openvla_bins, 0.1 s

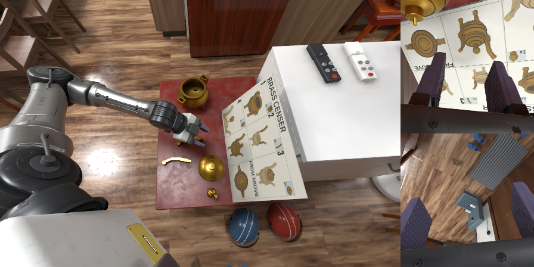R 431 351 153, 0 38 93, 72 64 -26, 94. L 7 12 634, 70 39 60, 37 -92 16, 48. Base. Head 44 68. Camera 742, 0 -38 -93

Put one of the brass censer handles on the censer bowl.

128 128 128 128 128 128 255 124 127 134 123 127 118 110 128 128 128 128 128
